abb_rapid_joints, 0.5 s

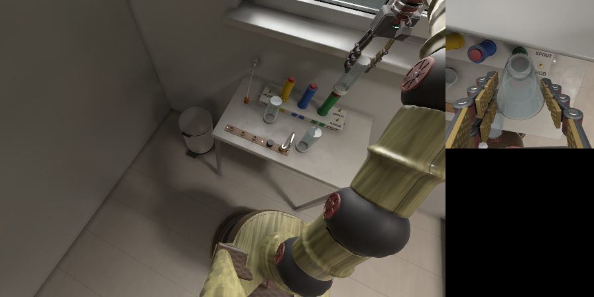R joints 7 27 10 60 0 83 -14, 713 -86 1028, 0 0 -100, 13 -99 0, 56. Torso joints 31. Base. Camera 37 209 1500, 41 13 -90, 31 -95 0
MoveAbsJ [7.2,26.5,10.2,59.9,-0.2,83.1,-14.4], vmax, fine, tool0;
g_MoveTo 56.3;
Set_torso [30.7];
Set_base [0.0,0.0,0.0];

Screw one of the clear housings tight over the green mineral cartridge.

MoveAbsJ [7.2,26.1,11.2,61.3,-0.2,81.2,-14.9], vmax, fine, tool0;
g_MoveTo 50.5;
